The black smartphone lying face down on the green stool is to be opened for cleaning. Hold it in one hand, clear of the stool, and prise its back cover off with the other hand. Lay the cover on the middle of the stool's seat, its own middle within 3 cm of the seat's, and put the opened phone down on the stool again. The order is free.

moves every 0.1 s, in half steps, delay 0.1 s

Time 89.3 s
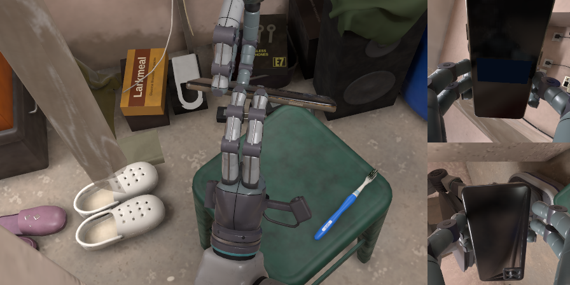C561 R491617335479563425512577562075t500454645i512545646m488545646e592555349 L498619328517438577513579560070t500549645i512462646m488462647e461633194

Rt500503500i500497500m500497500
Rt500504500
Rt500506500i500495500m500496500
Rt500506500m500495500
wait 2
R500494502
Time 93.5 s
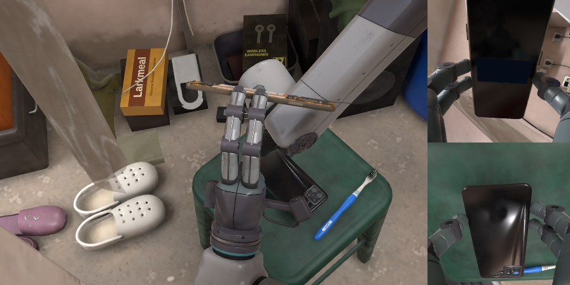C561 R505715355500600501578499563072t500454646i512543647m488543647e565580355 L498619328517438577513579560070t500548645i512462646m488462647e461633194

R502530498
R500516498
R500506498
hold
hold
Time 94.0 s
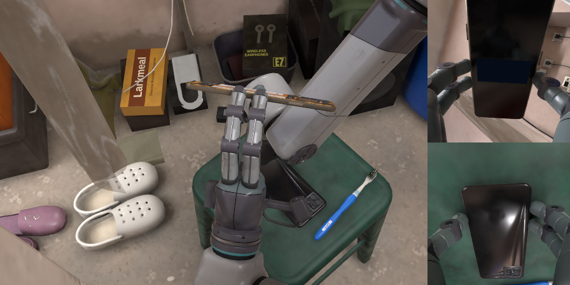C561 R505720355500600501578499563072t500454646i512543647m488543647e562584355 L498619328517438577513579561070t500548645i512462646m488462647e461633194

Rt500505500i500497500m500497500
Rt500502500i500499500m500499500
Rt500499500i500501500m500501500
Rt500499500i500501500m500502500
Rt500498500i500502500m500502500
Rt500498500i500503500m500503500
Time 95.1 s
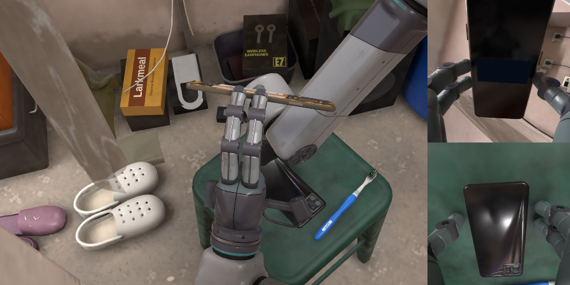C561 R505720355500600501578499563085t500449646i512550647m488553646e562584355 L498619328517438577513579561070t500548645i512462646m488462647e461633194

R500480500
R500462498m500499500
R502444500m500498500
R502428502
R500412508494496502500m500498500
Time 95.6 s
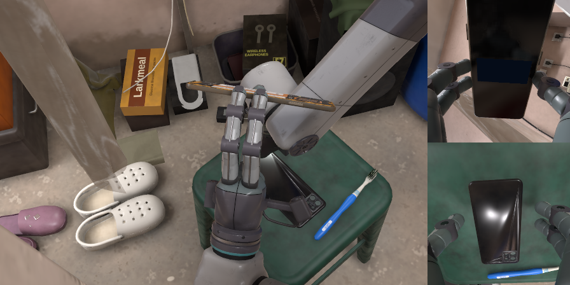C561 R505706355499600501577500563085t500449646i512550647m488552646e569577355 L498619328517438577513579561070t500548645i512462646m488462647e461633194

R500402514488490504500
R504396520482486506500
R503394522478484505500
R502396520476482507500
R498392518472480509500
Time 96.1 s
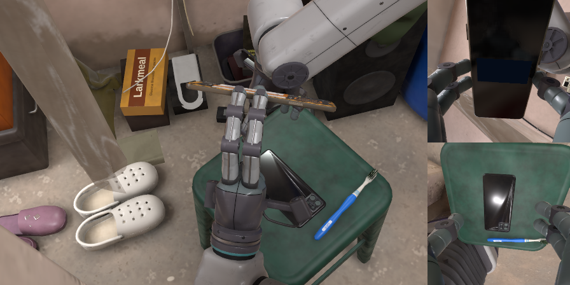C561 R505678361494598482567518572085t500449646i512550647m488551646e583563353 L498619328517438577513579561070t500548645i512462646m488462647e461633194

R496398510472478511500
R494398504472478513500
R492400498472480513500
R490406494472480513500
R488404490472480515500
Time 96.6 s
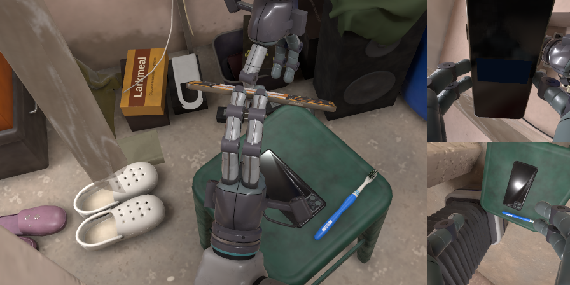C561 R503654361488590458549542576085t500449646i512550647m488551646e589557350 L498619328517438577513579561070t500548645i512462646m488462647e461633194

R486404486472480517500
R486404484474482517500
R484402484474482517500
R484400482476484519500
R484396480476486519500
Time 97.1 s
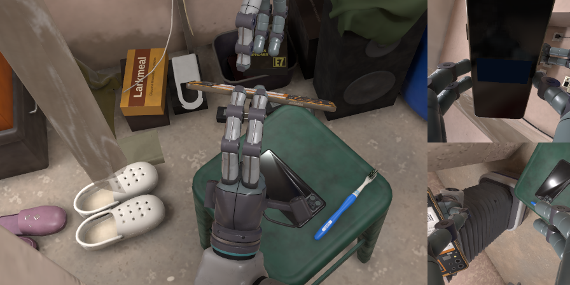C561 R499627356482574435527567569085t500449646i512550647m488551646e591555350 L498619328517438577513579561070t500548645i512462646m488462647e461633194

R483400470478488517500
R479414458482488516500
R477458439488492510500
R476500427494496504500
R482524432496500502500
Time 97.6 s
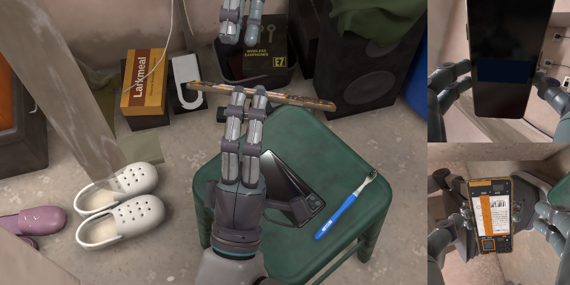C561 R493612343481562424512578561085t500449646i512550647m488551646e591554350 L498619328517438577513579561070t500548645i512462646m488462647e461633194

R487530448
R493524464
R497514476
R498508486
hold
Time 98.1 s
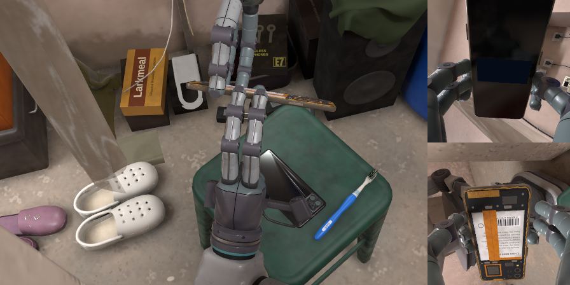C561 R491618334480561424512579560085t500449646i512550647m488551646e590554350 L498619328517438577513579561070t500548645i512462646m488462647e461633194

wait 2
Rt500505500i500494500m500494500
R500496496t500510500i500489500m500488500
Rt500510500i500488500m500487500
Rt500496500i500488500m500488500
Rt500502500i500497500m500496500
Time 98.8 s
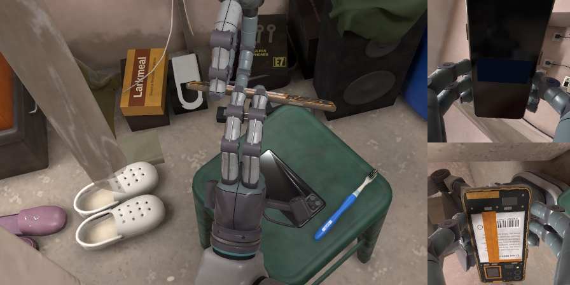C561 R491618334480561424513579560073t500452646i512542647m488542647e590554350 L498619328517438577513578561070t500548645i512462646m488461647e461633194

Rt500515499i500491499m500491499
Rt500527496i500485498m500484498
Rt500527495i500481497m500481497
Rt500529494i500477496m500477496
Rt500528495m500476496
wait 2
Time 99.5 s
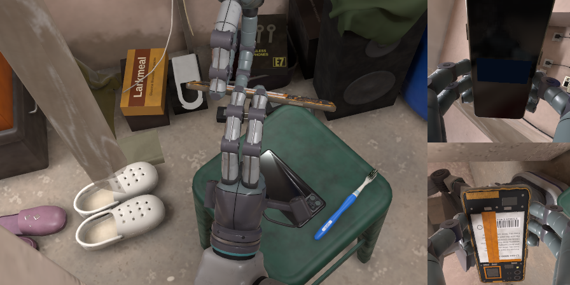C561 R491618334480561424512579560070t500455645i512542647m488542647e590554350 L498619328517438577513579561072t500550645i512461646m488460647e461633194

Lt500484499i500512498m500512498
Lt500499500i500501500m500501500
Lt500501500i500499500m500499500
Lt500501500i500499500m500499500
Lt500501500i500498500m500498500
Lt500502500i500497500m500497500
Lt500507500i500488500m500488500
Lt500508500i500488500
Lt500504500
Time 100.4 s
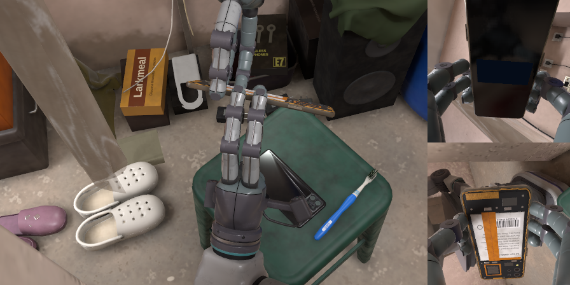C561 R491618334480561424512579560070t500455645i512542647m488542647e590554350 L498619328517438577513579561089t500557645i512451647m488450647e461633194

Lt500499500
Lt500496500
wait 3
R502490506
R506478520
R511468532
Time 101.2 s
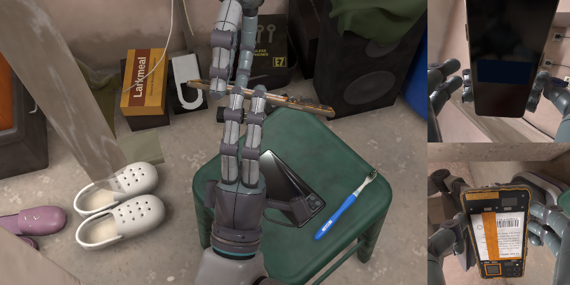C561 R491616336479561424512579560070t500455645i512542647m488542647e591554350 L498619328517438577513579561090t500555645i512447646m488448647e461633194

R513460542
R519470556502500496500
R527496563506502492500
R531528559512506490500
R531560545516510486500
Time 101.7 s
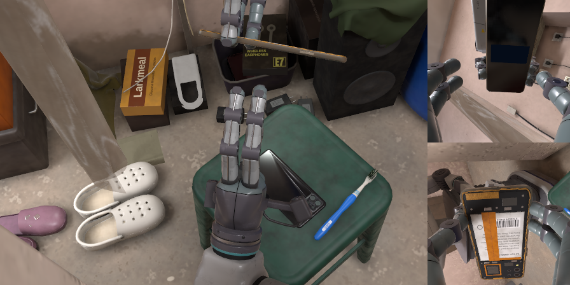C561 R496613350480565426516576563070t500455645i512542647m488542647e591554349 L498619328517438577513579561090t500555645i512447646m488448647e461633194

R529578531518510482500
R527584523520512480500
R526586519522514481500
R526588519524516481500
R526586519526518481500
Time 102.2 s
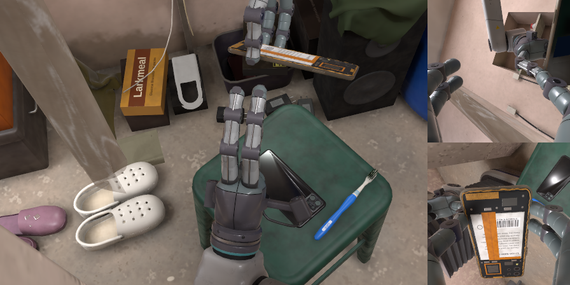C561 R505639360486581443538557573070t500455645i512542647m488542647e592555349 L498619328517438577513579561090t500555645i512447646m488448647e461633194

R526586519528520481500
R526584519528520483500
R526586519528520483500
R526584519528520485500
R526586519528520487500
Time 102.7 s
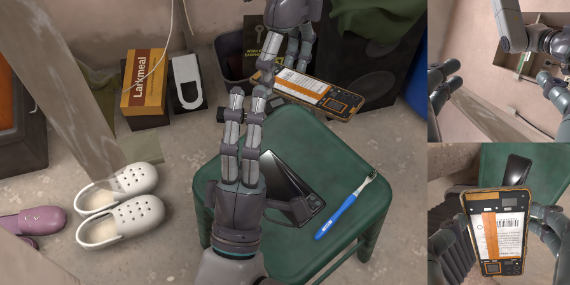C561 R511662366492594466557533575070t500455645i512542647m488542647e590557350 L498619328517438577513579561090t500555645i512447646m488448647e461633194

R526588519526520487500
R526586519526520489500
R524586519524518491500
R524586519522516493500
R522586516520514494500e464540511
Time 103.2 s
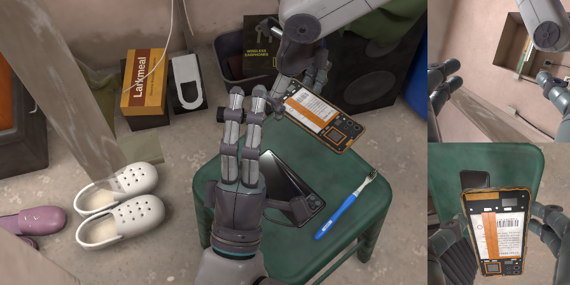C561 R518688372498599489573509568070t500455645i512542647m488542647e585565352 L498619328517438577513579561090t500555645i512447646m488448647e461633194

R520588512516512496500e460542511
R512580510512508498500
R510572504
R504562502
R502550500
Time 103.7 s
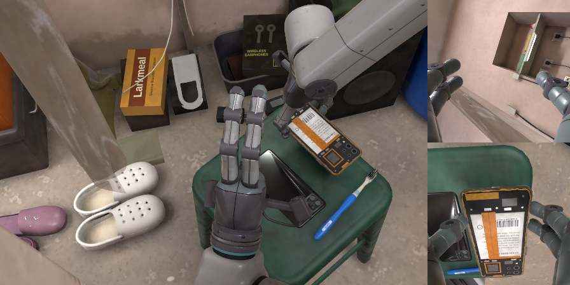C561 R522713375501600499578500563070t500455645i512542647m488542647e575576354 L498619328517438577513579561090t500555645i512447646m488448647e461634193

R500536498
R500524498
R500510498
R500500498
hold
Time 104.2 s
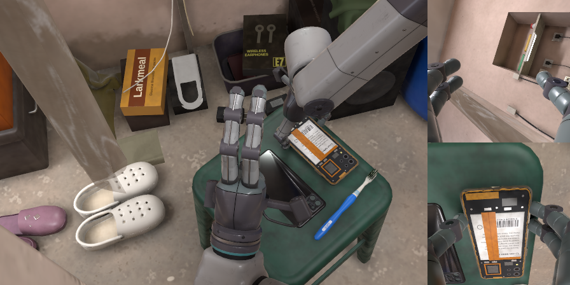C561 R522720375501600500578500563070t500455645i512542647m488542647e572581353 L498619328517438577513579561090t500555645i512447646m488448647e461634193

hold
R500498498t500514499i500488499m500488499
Rt500501500i500500501m500500501
Rt500499500i500501500m500501500
Rt500499500i500502500m500502500
Rt500499500i500502500m500502500
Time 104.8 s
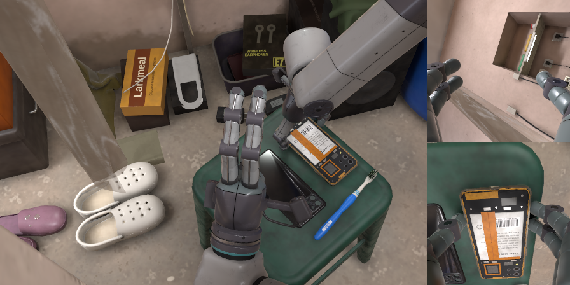C561 R522720375501600500578499563074t500452645i512543647m488544647e571581353 L498619328517438577513579561090t500555645i512447646m488448647e461634194

Rt500498500i500503500m500503500
Rt500496500i500508500m500508500
Rt500497500i500509500m500508500
Ri500508500m500508500
Ri500505500
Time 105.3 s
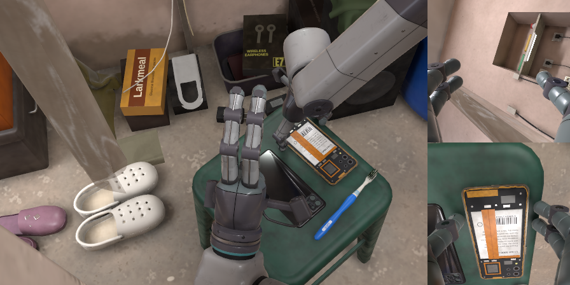C561 R522720375501600500578499563086t500449646i512552647m488552647e571581353 L498619328517438577513579561090t500555645i512447646m488448647e461634194

R502488498
R502474498i500500499m500499500
R500454500i500498500m500497500
R500438500i500497500
R500424504
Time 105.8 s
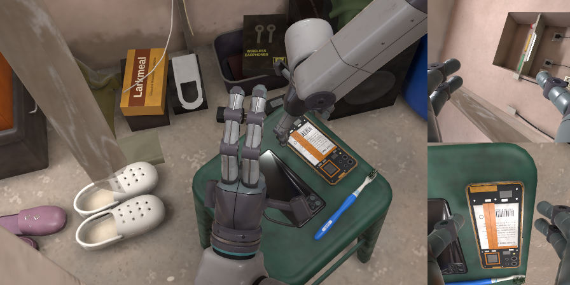C561 R522711376501600500578500563085t500449646i512552646m488551647e576575354 L498619328517438577513578561090t500555645i512447646m488448647e461634194

R500414510
R500408518
R501416522
R501430522
R502442520
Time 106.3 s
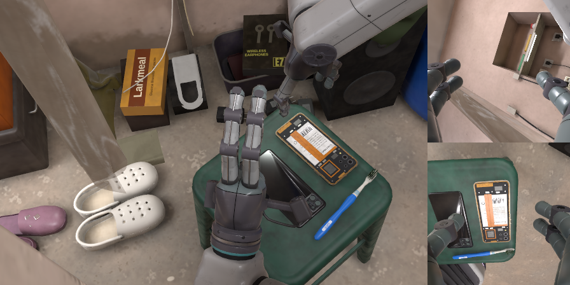C561 R522689381500600500578500563085t500449646i512550647m488551647e586564352 L498619328517438577513579561090t500555645i512447646m488448647e461634194

R500462512
hold
R500494500
hold
hold
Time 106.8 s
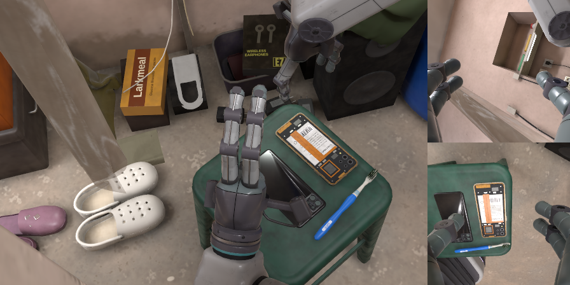C561 R522685383501600500578500563085t500449646i512550647m488551647e587562351 L498619328517438577513579561090t500555645i512447646m488448647e461634194

hold
hold
hold
hold
hold
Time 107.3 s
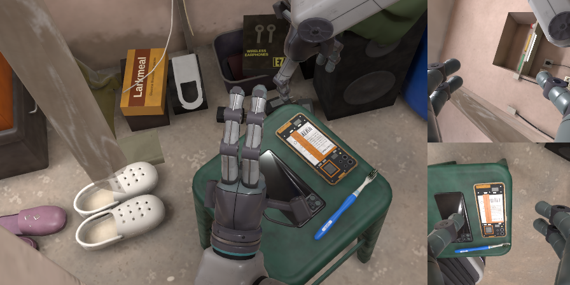C561 R522685383501600500578500563085t500449646i512550647m488551647e587562351 L498619328517438577513579561090t500555645i512447646m488448647e461634194

done
